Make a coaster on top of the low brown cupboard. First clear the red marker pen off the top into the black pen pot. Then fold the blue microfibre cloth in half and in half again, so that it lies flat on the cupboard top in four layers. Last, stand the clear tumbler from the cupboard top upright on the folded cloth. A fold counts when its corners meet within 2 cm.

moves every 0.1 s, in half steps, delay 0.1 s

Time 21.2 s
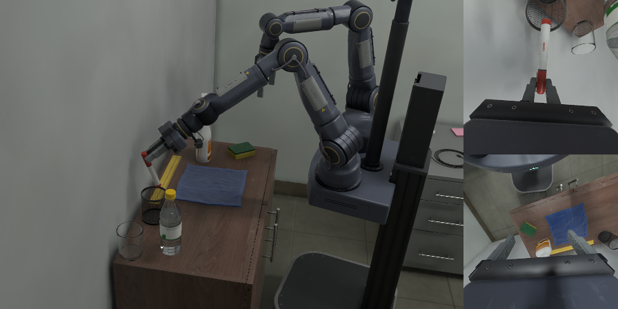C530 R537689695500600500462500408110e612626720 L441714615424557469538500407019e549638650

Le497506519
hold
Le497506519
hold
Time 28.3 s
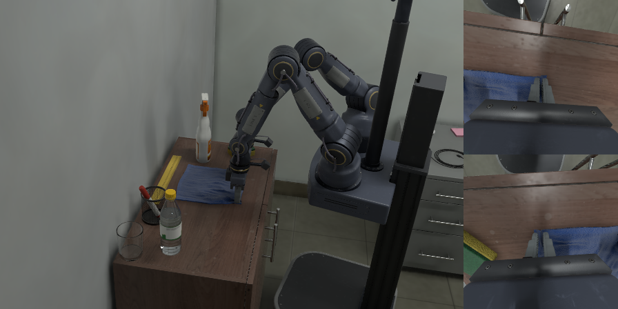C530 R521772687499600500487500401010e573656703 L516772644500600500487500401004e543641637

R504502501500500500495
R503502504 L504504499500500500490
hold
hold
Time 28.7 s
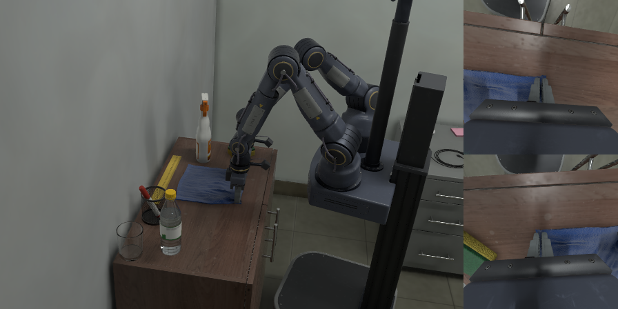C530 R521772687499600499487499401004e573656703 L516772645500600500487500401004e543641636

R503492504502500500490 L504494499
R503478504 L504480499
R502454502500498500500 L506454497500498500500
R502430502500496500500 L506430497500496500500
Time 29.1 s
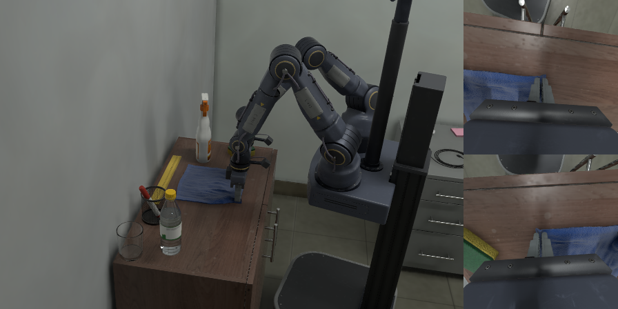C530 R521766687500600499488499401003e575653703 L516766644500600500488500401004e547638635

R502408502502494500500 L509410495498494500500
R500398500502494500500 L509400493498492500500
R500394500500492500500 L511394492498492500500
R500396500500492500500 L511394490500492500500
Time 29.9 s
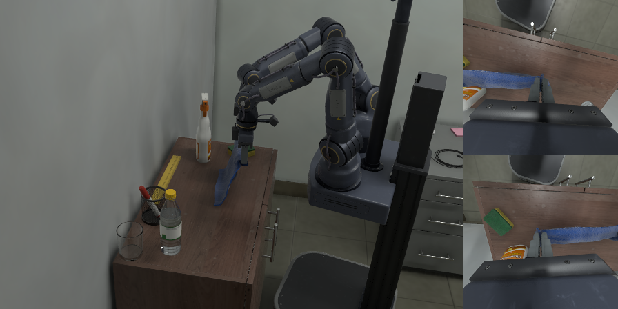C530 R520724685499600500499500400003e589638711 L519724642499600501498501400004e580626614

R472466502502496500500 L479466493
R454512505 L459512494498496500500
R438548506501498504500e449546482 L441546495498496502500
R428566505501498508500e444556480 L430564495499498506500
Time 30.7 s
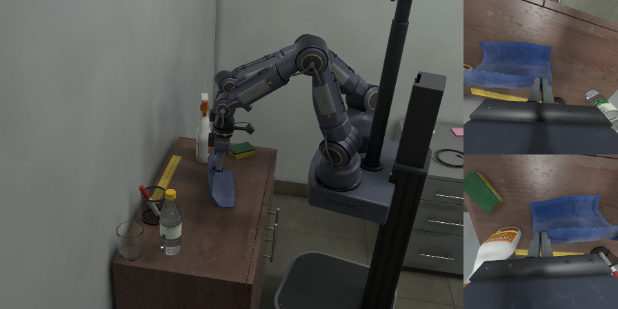C530 R493741685492600499501499400003e570658706 L493741641491600500500500400004e557632630

R434564504502500512500 L434564494498498512500
R457560507501500508500 L457558495
R499550506502500500500 L499548496500500498500
R541536506501500492500 L542534496499500492500
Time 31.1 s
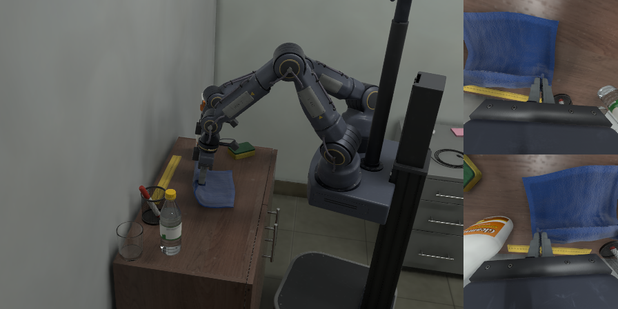C530 R486754684488599499501499400003e564668705 L486755641489599500500500400004e546639634

R568526506502500486500 L568526495498498486500
R576524508501500484500 L576522496500498484500
R560518507502500486500 L560516497500498486500
R539510506502500490500 L542510496498500490500
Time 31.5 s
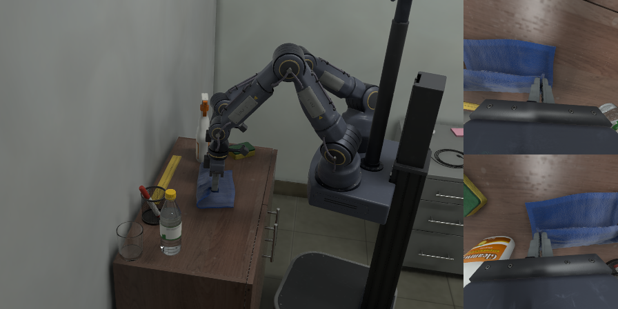C530 R498758684497600499500499400003e566664705 L498759641497600501500501400004e547638634

R521504507 L524506496
R509500507
L505498495498498498500
L503498495
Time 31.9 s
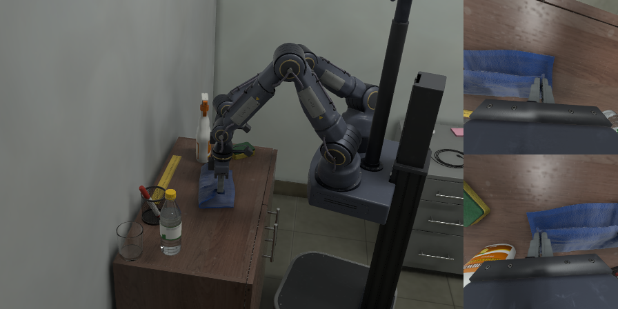C530 R500759684500600499500499400003e567663705 L501759641500600500500500400004e547638634

hold
R503502508 L504502497
R507508505 L509506495
R515516504502498500500 L517514493498498500500
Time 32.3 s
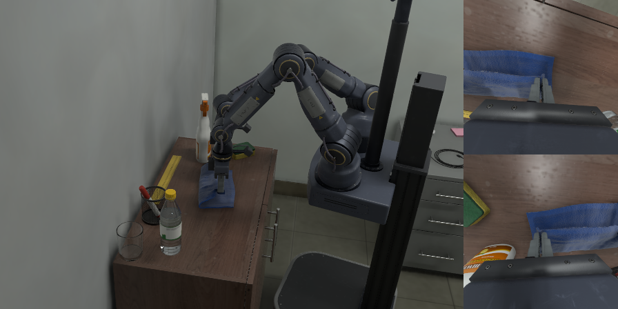C530 R501760684500600499500499400003e567663705 L501760641500600500500500400004e547638634

R524526500 L527524490498496500500
R530534497502496502500 L532534487
R528538500 L533536489
R523532503500498500500 L527532492
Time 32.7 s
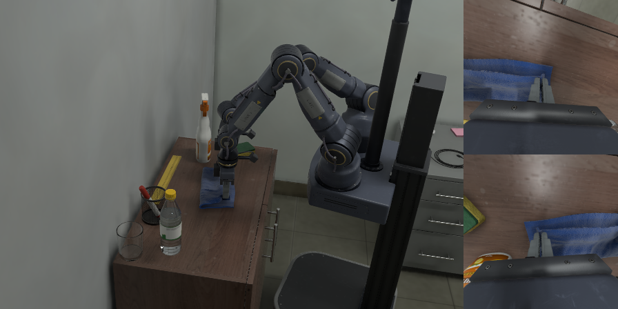C530 R506766683499600500502500400003e568663704 L507767640500600500501500400004e545639634

R515524504 L517524495498498500500
R509514507502500500520 L510512496498498500520
L505504495
R503502508
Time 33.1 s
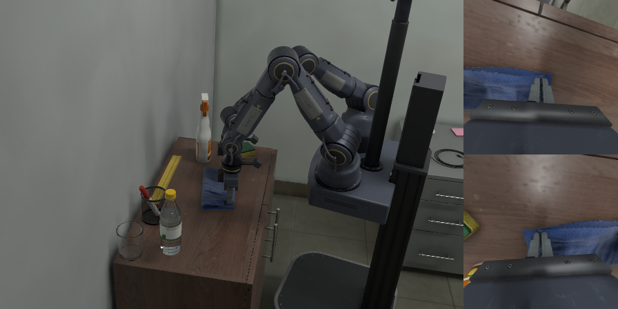C530 R508770683500600499502499400003e567663703 L509770640500600500502500400004e543641635

L503500495
hold
hold
L502498500
R503498504 L503498495
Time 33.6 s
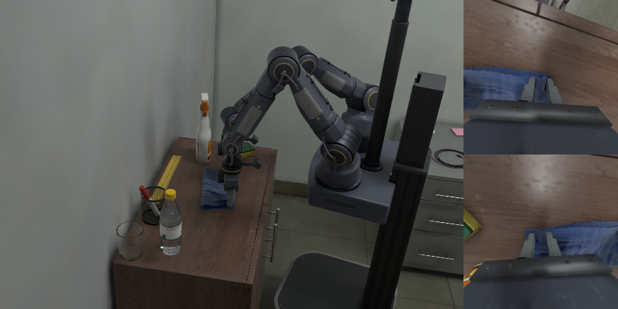C530 R508770684500600500503500400023e567663703 L509770639500600499502499400024e543641635

R501498508 L503498493
R501498508
L502498500
hold
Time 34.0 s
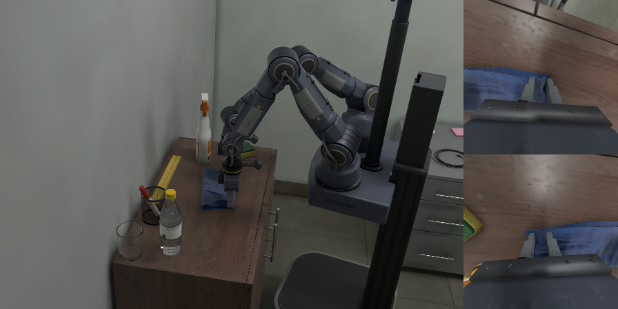C530 R508770685500600500503500400023e567663704 L509770638500600499502499400024e543641634

hold
R502486502 L502488500
R505470503500500500540 L502478502
R516454512500500500540 L500464510
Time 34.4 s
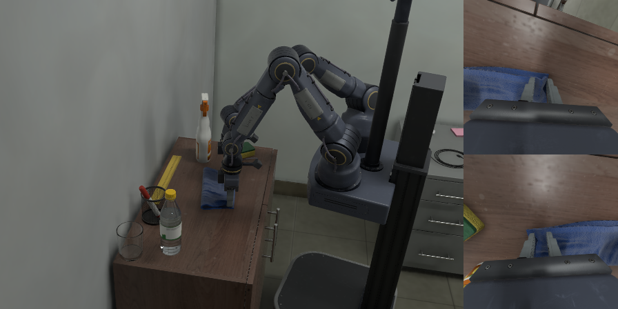C530 R508767685500600500503500400023e568661704 L509768638500600499502499400024e545640634

R532448525500500500540 L497460521500500500511
R551450545500500500540 L488466540
R566458561500500500540e548434533 L483480559
R574464569500500500540 L477490574
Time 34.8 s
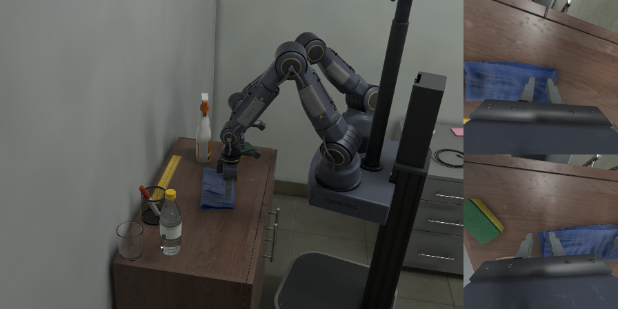C530 R518757694500600500503500400048e577649710 L506762646500600499502499400024e548637637

R574466571500500500540 L476496581
R558466576500500500540 L476498583
R533466582500500500540 L478498580
R506464590500500498540 L478500582
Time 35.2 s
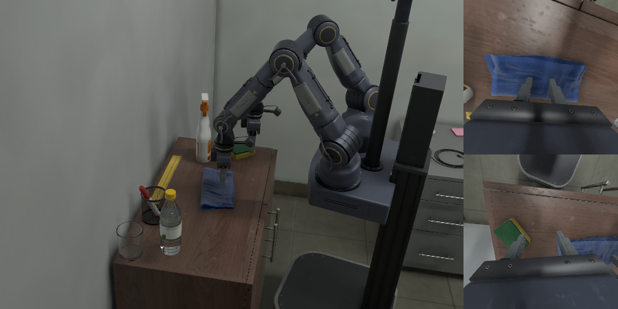C530 R530749712499600500503500400086e586638721 L500761665500600499502499400035e545640648

R484464594500500498531 L482502582
R472466593 L488504579
R471468587 L493506574
R478474566 L499506557
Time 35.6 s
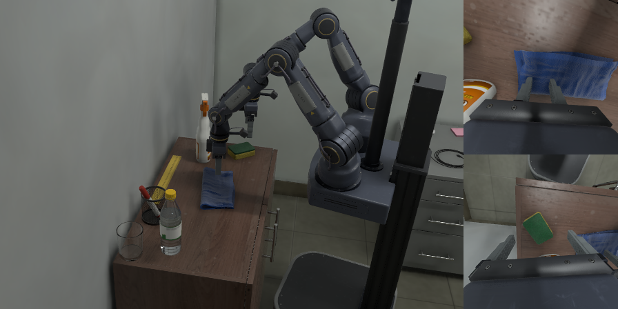C530 R524743730500600499503499400110e587637732 L498763680500600499502499400035e544644658

R486482543 L502504536
R495492519 L502502516
L501500504502500500500
hold
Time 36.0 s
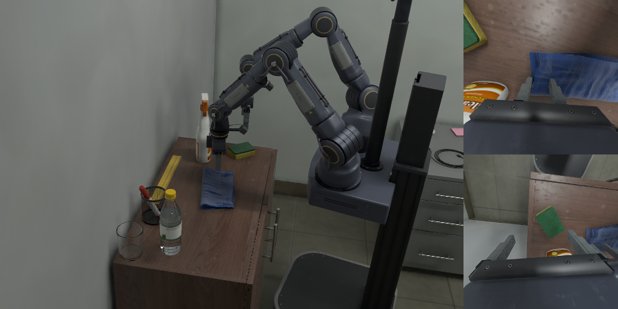C530 R522741736500600499503499400110e587637735 L497763685500600500502500400035e543645661

hold
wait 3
R504500497
hold
R502498498
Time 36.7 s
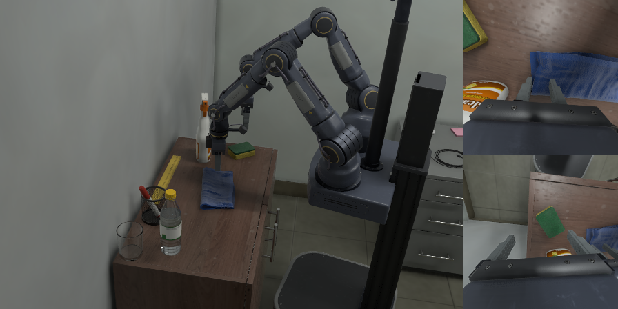C530 R522741735500600500503500400110e587637735 L497763685500600500502500400035e543645661

hold
hold
L503506495
L503514493
L503524493500502502500
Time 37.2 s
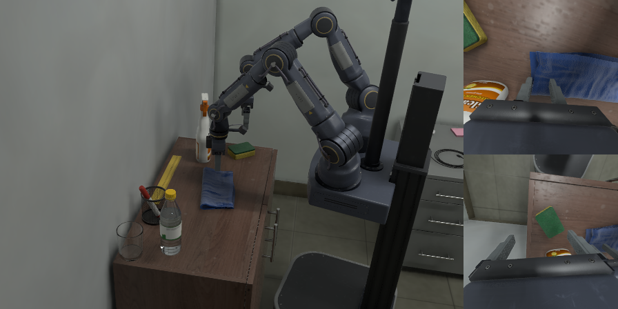C530 R522741735500600500503500400110e587637735 L497764684500600500502500400035e542646661

L503530493
L503530493500502500500
L502524498
L502516500
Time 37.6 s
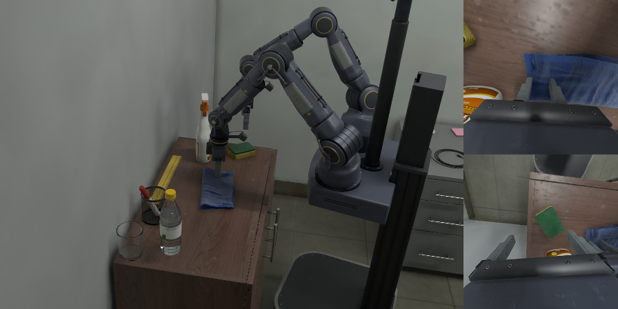C530 R522741735500600500503500400110e587637735 L498771683500600500501500400035e539649662

L502510500500500500490
L501506496500500500490
L503506493500500500490
L502506488
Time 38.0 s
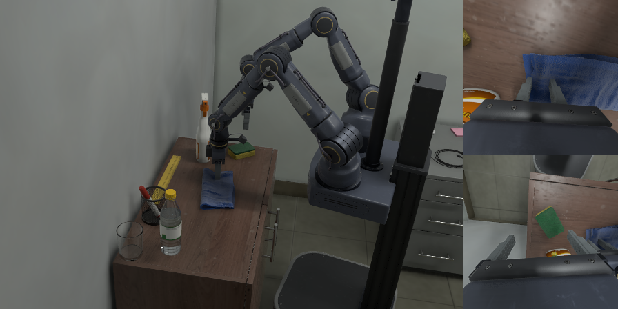C530 R523741735500600500503500400110e587637735 L498772683500600500501500400035e539650662

L501506484
L502506486500500500490
L504504485500500500490
L503506491500500500492
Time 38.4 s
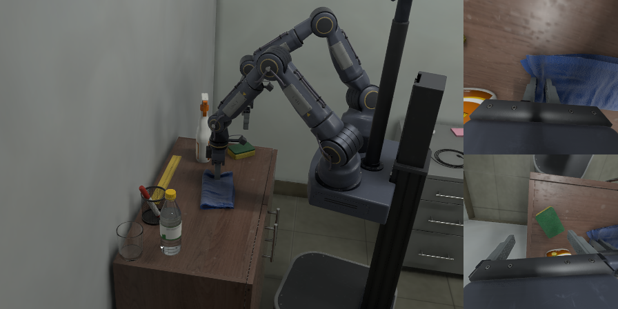C530 R522741735500600500503500400110e587637735 L497772681500600500501500400015e539649660

L503506493500500500492
L503506495500500500495
hold
hold
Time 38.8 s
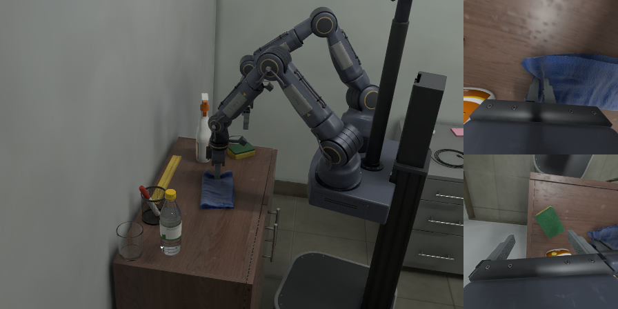C530 R522741735500600500503500400110e587637735 L497772680499600501501501400008e539649660

L503492493504500499500
L504476487510500500500
L505452477522500501500
L505434465531500501500
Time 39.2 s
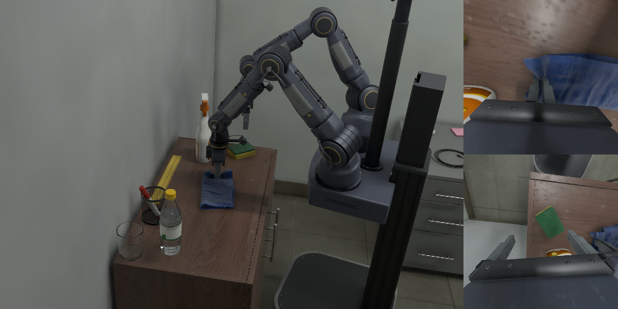C530 R522741735500600500503500400110e587637735 L498769678499600506501506400007e540645651

L504434447537500502500
L506444432539500502500
L506462420539500502500
L505480416539500502500
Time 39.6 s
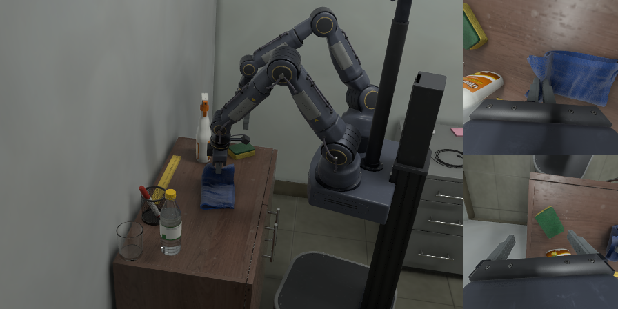C530 R522741735500600500503500400110e587637735 L498756666498595532501532405007e546640622

L505504418539500502500
L504524420539500502500
L504544435535502501500
L504556449529500502500
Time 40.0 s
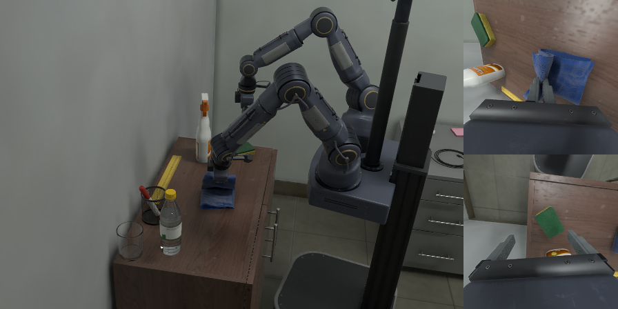C530 R522741735500600500503500400110e587637735 L499758649497582557500557418007e545649602

L506550471518500501500
L504534485508500501517e481534481
hold
L504500499
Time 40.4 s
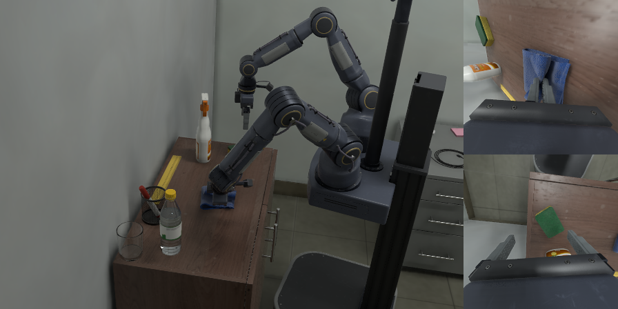C530 R522741735500600500503500400110e587637735 L499768643497575567500567425007e541657596

hold
hold
hold
hold
hold
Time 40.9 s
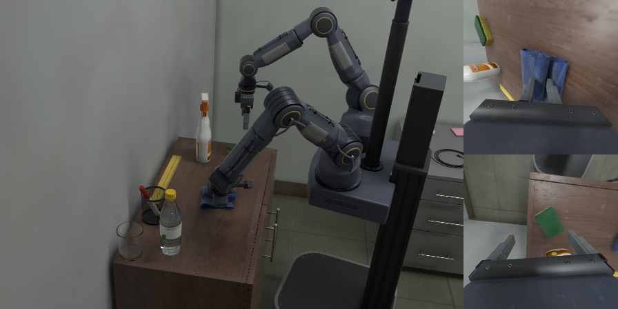C530 R522741735500600500503500400110e587637735 L499767643497575566500566425024e542656596

hold
hold
L502498502
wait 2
L501492496496500501500
L502484488490500500500
L504474475480500499500
L502466463472502500540
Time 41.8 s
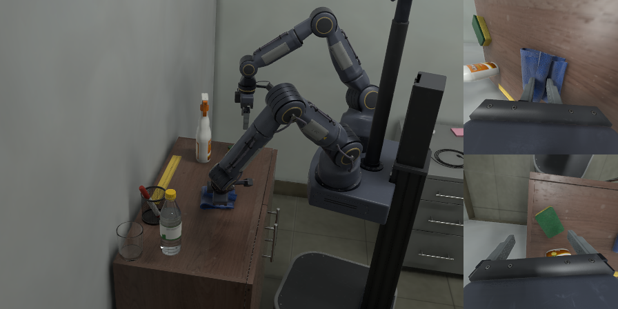C530 R522741735500600500503500400110e587637735 L500764639497581558500558419024e544652599

L491456455468502503540
L476450453471502507540
L454444454476506514540
L438440455479508520540
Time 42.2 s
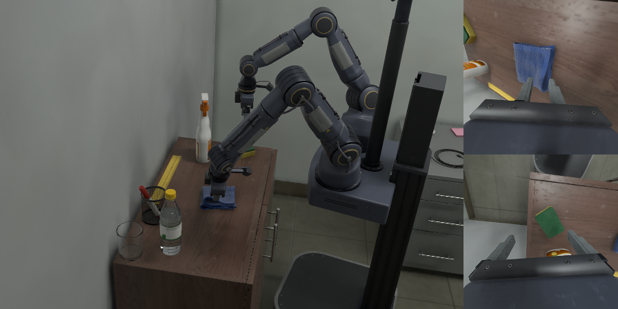C530 R522741735500600500503500400110e587637735 L494754630493590543495542410046e550643606

L430440456481508521540
L426436455481510523535
L426436457481510523500
L427436459484510525500
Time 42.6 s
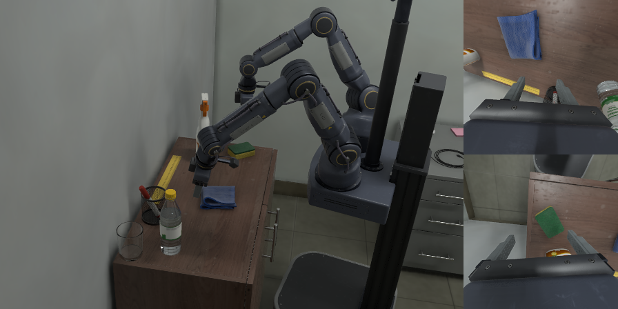C530 R522741735500600500503500400110e587637735 L476739619479593529481526405086e553640608

L426436457484510525500
L426438455483508523500
L428448451483508521500
L430460442487508518500
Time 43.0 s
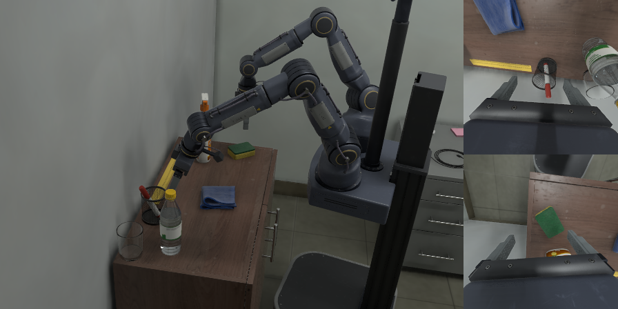C530 R522741735500600500503500400110e587637735 L461728610467592521473512405096e551641608

L435482433490506514500
L435496423494504511500
L439506418495502509500
L443510420495502507500
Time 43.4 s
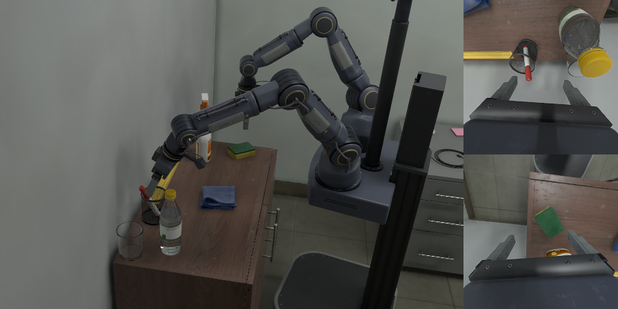C530 R522741735500600500503500400110e587637735 L447727594460590517469505405096e543650604

L446516423495502507500
L448522427495500507500
L456534438497500505500
L466540453
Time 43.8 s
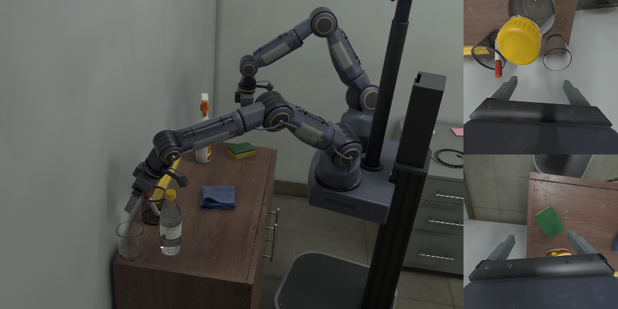C530 R522741735500600500503500400110e587637735 L435734577458589515467501406096e532666599

L478534465
L487520480
L495508493
hold
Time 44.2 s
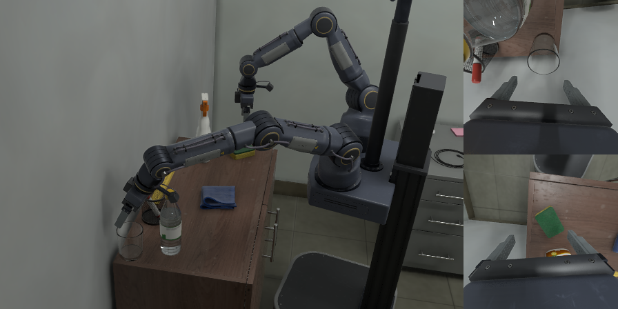C530 R522741735500600500503500400110e587637735 L432739573458589515467501406096e528676597

hold
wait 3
L504496501
hold
L502496502
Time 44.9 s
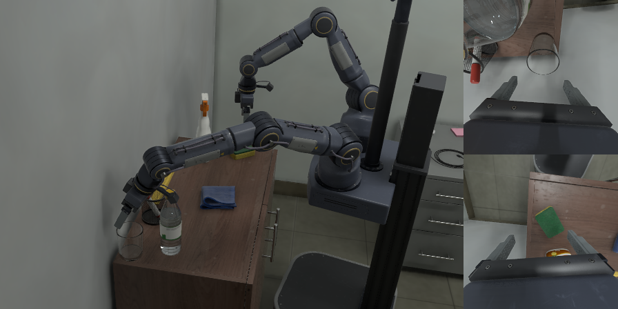C530 R522741735500600500503500400110e587637735 L432738573457589515467500405096e528676597

hold
hold
L502506502500502500500
L502516500
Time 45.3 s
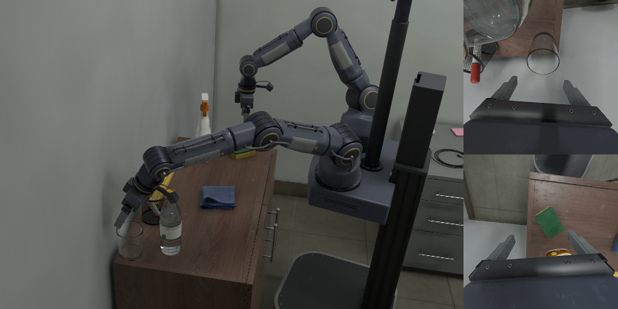C530 R522741735500600500503500400110e587637735 L432739573457589515467500406096e528677597

L502528500500504500500
L502536500
L502542500
L502538500498500500500
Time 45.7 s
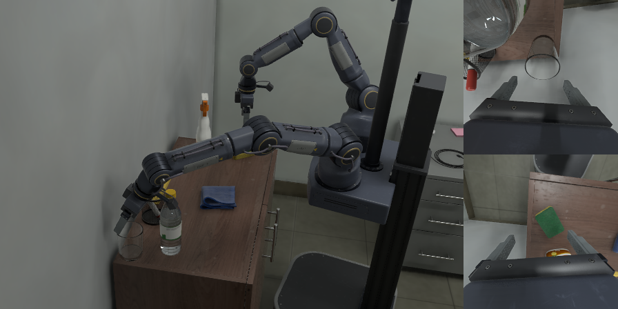C530 R522741735500600500503500400110e587637735 L431746573458589516465501406096e527681596

L502538502
L502532502
L502524502
L504514501
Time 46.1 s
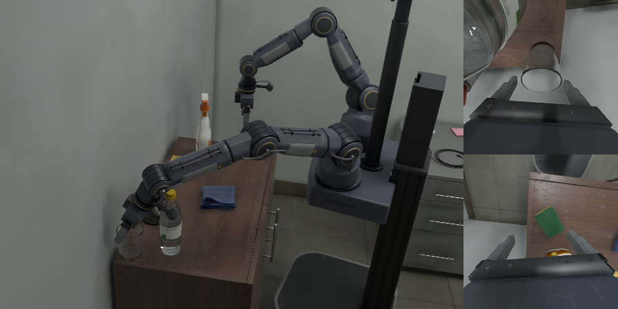C530 R522741735500600500503500400110e587637735 L431754573458589515465500406096e526684595

L504506501
hold
hold
L502496502500500500496
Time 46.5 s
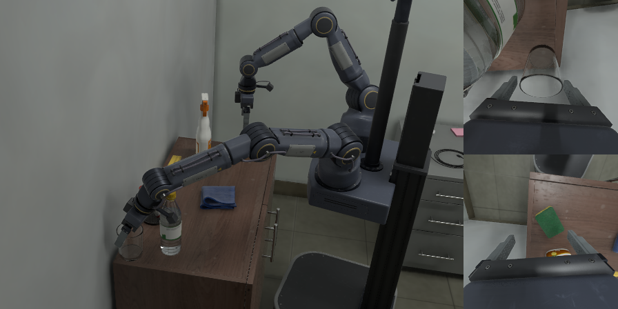C530 R522741735500600500503500400110e587637735 L431755573458589516465500406096e526684595

hold
hold
L504496501500500500496
hold
L502498502500500500496
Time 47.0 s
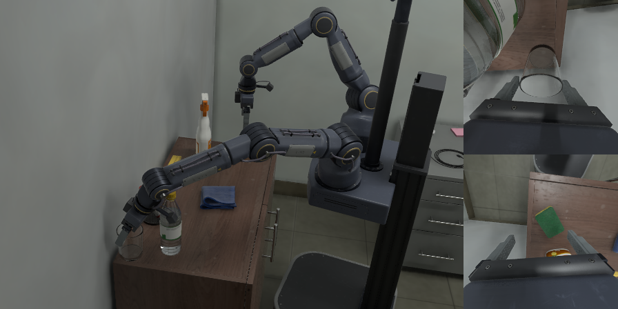C530 R522741735500600500503500400110e587637735 L431755573458589516465500406088e526684595

L502498502
L502498502500500500496
hold
L504496501500500502496
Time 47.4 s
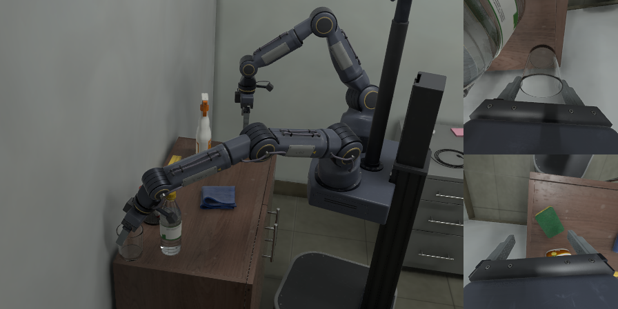C530 R522741735500600500503500400110e587637735 L431755573458590516465500406080e526685595

hold
L502496502500500500496
hold
L502496502
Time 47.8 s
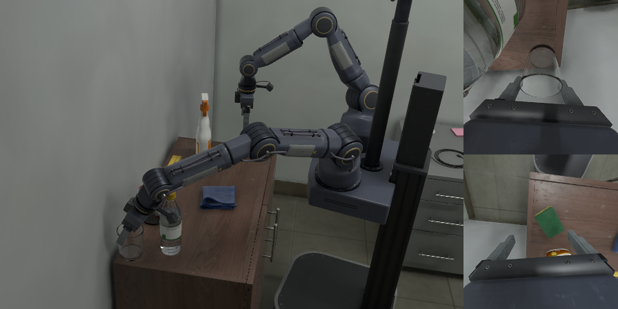C530 R522741735500600500503500400110e587637735 L431755573458589516465500406077e526685595

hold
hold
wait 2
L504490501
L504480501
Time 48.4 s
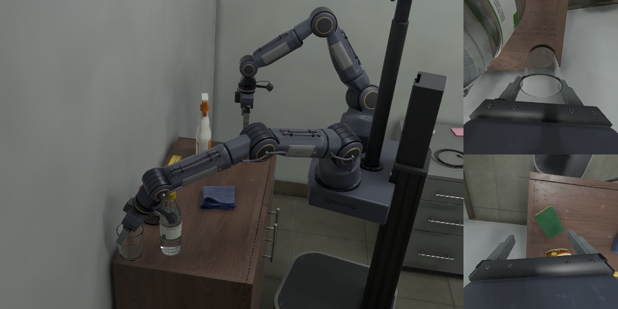C530 R522741735500600500503500400110e587637735 L431755573458589516465500406077e526684595

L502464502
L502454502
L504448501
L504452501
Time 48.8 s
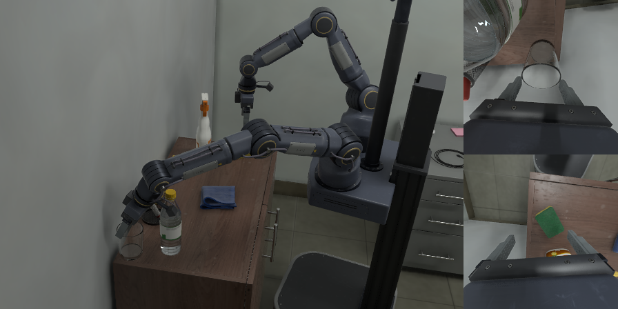C530 R522741735500600500503500400110e587637735 L431746573458589516465500406077e527680596

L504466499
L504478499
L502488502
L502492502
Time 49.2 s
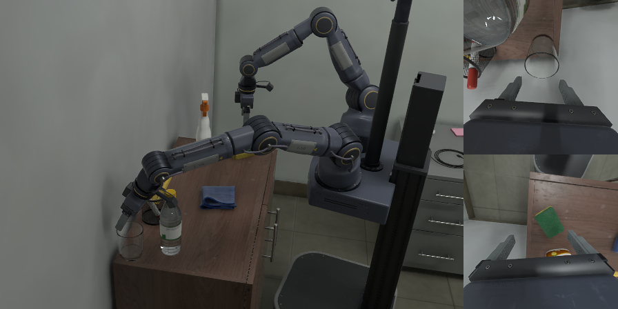C530 R522741735500600500503500400110e587637735 L431741573458589516465500406077e527679596

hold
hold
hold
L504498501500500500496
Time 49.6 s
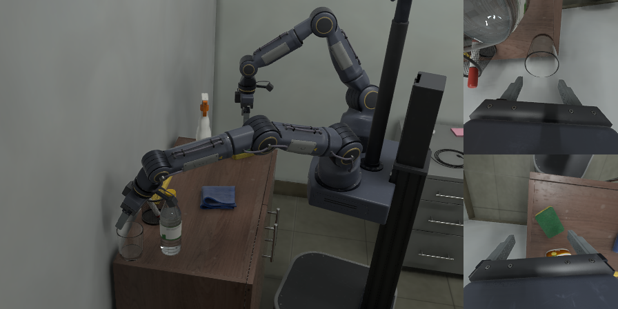C530 R522741735500600500503500400110e587637735 L431741573458589516465500406073e527679596

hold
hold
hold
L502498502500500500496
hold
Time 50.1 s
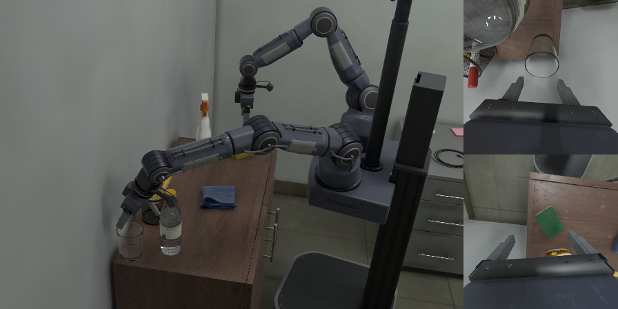C530 R522741735500600500503500400110e587637735 L431741573458589516465500406065e527679596

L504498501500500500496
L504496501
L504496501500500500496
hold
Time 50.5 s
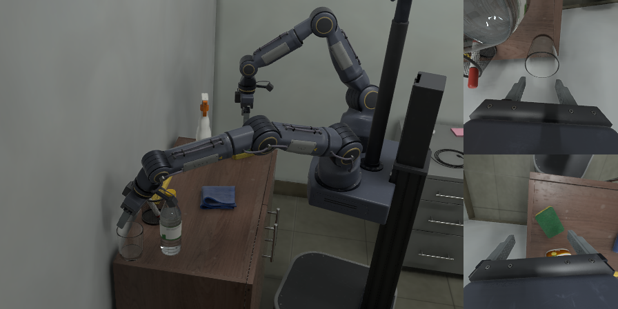C530 R522741735500600500503500400110e587637735 L432741573459590516465501406057e527679596

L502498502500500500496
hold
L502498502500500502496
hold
